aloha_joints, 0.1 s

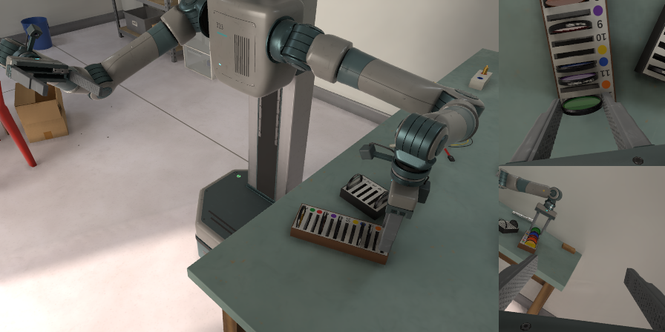R joints 59 18 -26 84 115 -76 110, 656 11 281, -13 99 -7, 91 14 40, 128. L joints -52 73 69 106 -96 107 -68, 329 692 57, 0 0 -100, -93 -37 0, 59. Torso joints 573. Camera 949 868 691, -57 -55 -62, -70 72 1
[-0.914, 1.279, 1.202, 1.846, -1.673, 1.869, -1.186, 0.46, 1.032, 0.322, -0.449, 1.466, 2.006, -1.324, 1.917, 1.00, 0.573]

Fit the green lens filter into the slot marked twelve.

[-0.917, 1.274, 1.187, 1.846, -1.680, 1.850, -1.189, 0.38, 1.032, 0.322, -0.449, 1.466, 2.006, -1.324, 1.917, 1.00, 0.573]
